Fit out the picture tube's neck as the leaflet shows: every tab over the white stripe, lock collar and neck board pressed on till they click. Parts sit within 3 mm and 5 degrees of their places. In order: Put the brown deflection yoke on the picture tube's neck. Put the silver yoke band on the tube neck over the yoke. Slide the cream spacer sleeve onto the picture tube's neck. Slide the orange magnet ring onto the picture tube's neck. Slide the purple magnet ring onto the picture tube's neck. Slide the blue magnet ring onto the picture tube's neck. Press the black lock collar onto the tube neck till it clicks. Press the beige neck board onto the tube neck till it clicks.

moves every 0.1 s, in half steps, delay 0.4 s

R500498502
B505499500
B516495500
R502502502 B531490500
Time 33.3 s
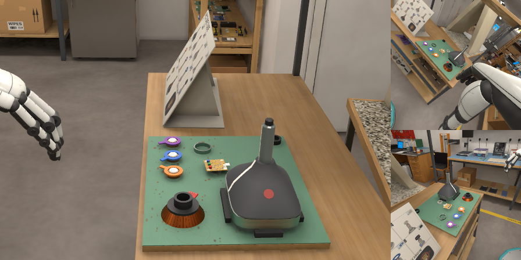C527 R422608443500600499594500535136t521485675i530648677m506649678r482650673l460647646e342507509

B543486500
B550484501
B550484501
B545486500
B534489500
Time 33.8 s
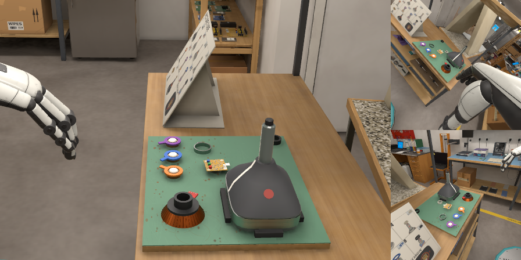C527 R434608444501600500594499535136t521484675i530648677m506649678r482650673l460647646e355507510

B519494500
hold
hold
hold
hold
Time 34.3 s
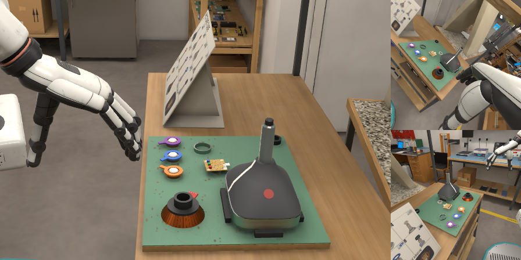C527 R457608445500600500593501536136t521484675i530648677m506649678r482650673l460647646e377507511

hold
hold
hold
hold
Ri501500500r500491501l500499501
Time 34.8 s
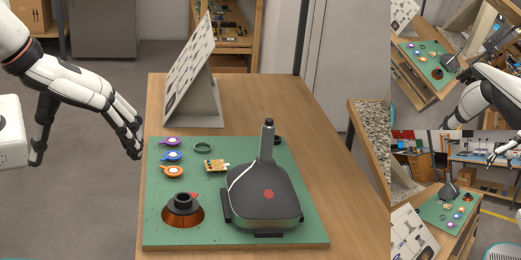C527 R456608445500600500593500536136t521484675i530648677m506649678r482650673l460647646e376507511

Ri502500500m502500500r500454496l502475509
Ri503500500m503500500r502414462l507431500
Rr503423433l510412463
Rr503459429l507439435
Ri501500500r501491459l503478442
Rr501499486l500500472
Rr500500497l501500495
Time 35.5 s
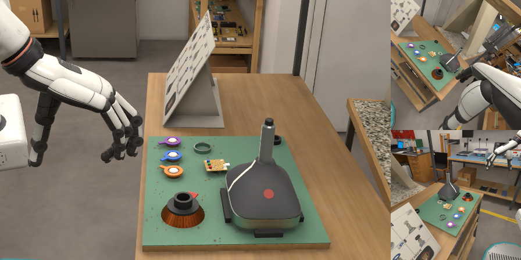C527 R456608445500600500593500535136t521484675i533648677m508649678r484565637l467577645e376507511

R508496508500504500500t500505501i500492501m500495500r500500498l501500497
R524488524500516500500t500510501i500487501m500489500
R539488539500526500500t500512501i500486500m500488500
R547496547498532500500t500513500i500489500m500488500
R550506551498534500500t500512500i500488500m500488500
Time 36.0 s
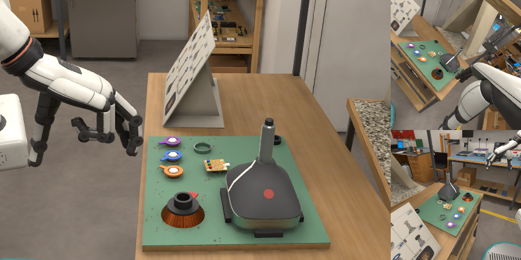C527 R457607445500600500594500534136t521485675i534646678m509648678r486557595l470555588e376507511

R548514549500536498500t500513500i500487500m500488500
R544520544500536498500t500513500i500488500m500488500
R541522540498534498500t500512500i500488500m500488500
R540524541498534498500t500511500i500488500m500488500
R537526537497534497500t500510500i500489500m500488500
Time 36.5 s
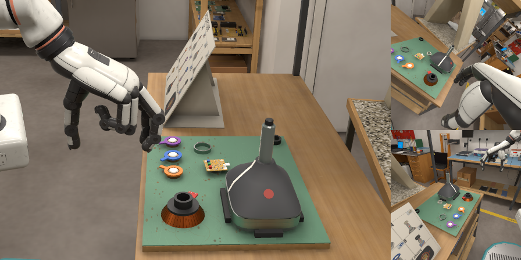C527 R469608457499600500600501505099t522505676i533624678m508628678r486557594l470555585e372506520

R533526532497532497500t500510500i500495500m500489500
R529524529498528498500t500502500i500497500m500495500
R524522525500526498500t500502500m500497500
R524520524500524498500t500499500
R521522522498522498500t500504500i500498500m500497500r500501498l500501498
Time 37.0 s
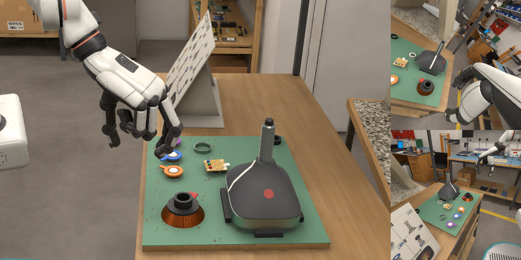C527 R480615467499600500596501473064t522523677i533607678m508609678r486557594l470555585e370506522

R519522520498520498500t500503500i501500500m501499500r500501500l500500499
R519522520500520498500t500503500i500499500m500499500r500500499
R521522520500522500500i500501500m500501500r500500501
R520526518500524500500m500501500
R520528518498524500500
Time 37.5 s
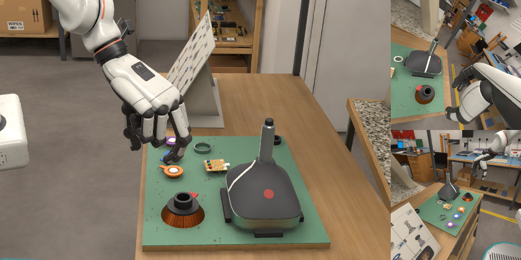C527 R486622473499600500588501452058t522526677i534605678m509605678r486557593l470556584e373506521

R521534522498528500500
R526540525498532498500
R528548525498534498500
R526554525500536498500
R523560522500536498500
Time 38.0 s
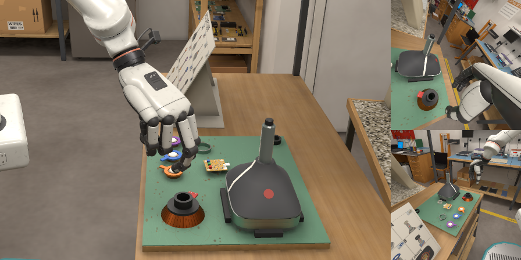C527 R492629479499600500574501433058t522527677i534606678m509606678r486557594l469555584e382507520

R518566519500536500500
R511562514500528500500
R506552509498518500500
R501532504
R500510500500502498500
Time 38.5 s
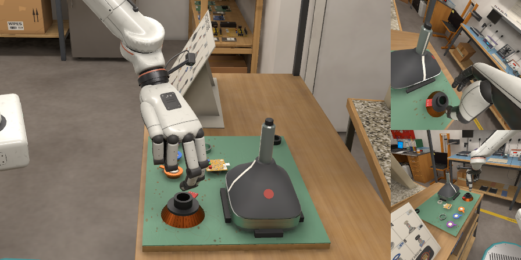C527 R499645485500600501547501412058t522527677i534606678m509606678r486557594l470555584e402513520

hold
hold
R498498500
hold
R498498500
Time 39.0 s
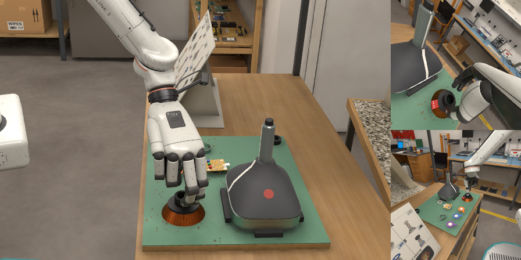C527 R501653486500600500539500408058t522527677i534606678m509606678r486557594l470555584e410516520

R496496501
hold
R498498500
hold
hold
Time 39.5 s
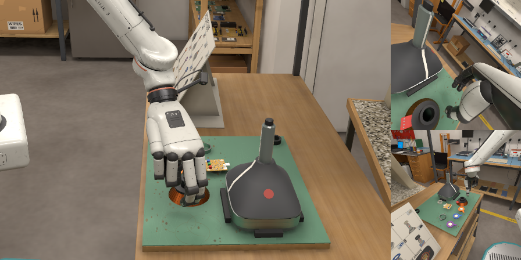C527 R500653486500600500539500408058t522527677i534606678m509606678r486557594l470555584e409516520

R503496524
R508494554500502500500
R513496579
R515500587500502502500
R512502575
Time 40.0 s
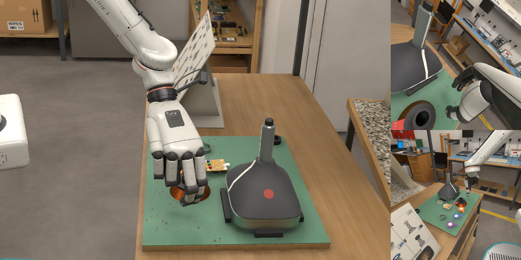C527 R501653490500600500539500408058t522527677i534606678m509606678r486557594l470555584e409516521

R508504556502502500500
R502504528
hold
hold
hold
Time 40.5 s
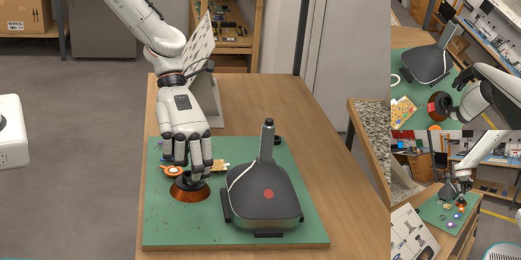C527 R504653508500600500537500407058t522527677i534606678m509606678r486557594l470555584e413518529

hold
hold
R498508500
R498518500
R500522500
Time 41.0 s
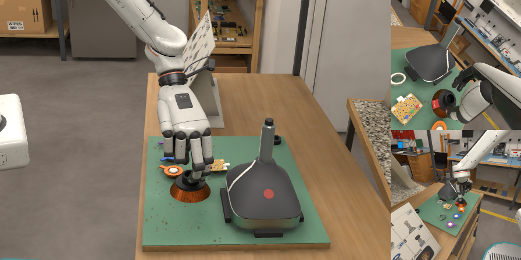C527 R504653509500600500537500407058t522527677i534606678m509606678r486557594l470555584e413518529

R500520500
R498514500
R498508498
hold
hold
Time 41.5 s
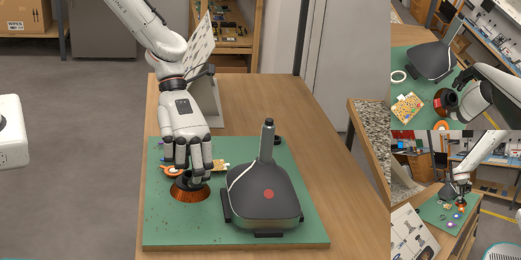C527 R505658509500600500537501407058t522527677i534606678m509606678r486557594l470555584e416520529

R498498500
hold
Rt500503500i500497500m500497500
Rt500505500i500495500m500495500
Ri500495500m500495500
Rt500504500i500495500m500495500
Rt500504500i500495500m500495500
Ri500495500m500495500
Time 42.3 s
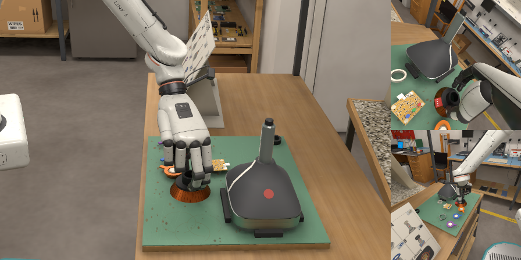C527 R505659509500600500537500407055t522528677i534604678m509605678r486557594l470555584e416520529

Rt499504500i500495500m500495500
Rt499504500i500495500m500495500
Rt500499500i500495500m500495500
Rt500499500i500495500m500495500
Ri500498500m500495500
